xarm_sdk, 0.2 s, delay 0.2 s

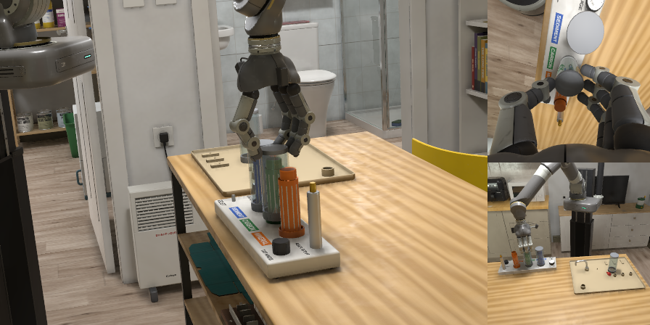R 637 -165 182, 1 1 -100, 75 66 2, 50, tips 0 -37 176, 30 29 177, 0 37 178, -30 29 177. Base. Camera 951 -1618 534, -24 94 -25, 97 23 -7
arm.set_servo_cartesian([636.7, -165.0, 181.7, 179.0, -0.2, 131.4])
arm.set_gripper_position(282)
arm.move_thumb(0.0, -36.7, 175.6)
arm.move_index(30.3, 29.3, 177.1)
arm.move_middle(0.0, 37.1, 178.4)
arm.move_ring(-30.3, 29.5, 177.1)
base.move(0.0, 0.0, 0.0)

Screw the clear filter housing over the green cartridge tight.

arm.set_servo_cartesian([636.1, -163.1, 179.3, 178.9, -0.2, 85.2])
arm.set_gripper_position(198)
arm.move_thumb(0.0, -21.8, 172.2)
arm.move_index(30.3, 25.3, 176.1)
arm.move_middle(0.0, 25.0, 175.4)
arm.move_ring(-30.3, 26.0, 176.4)
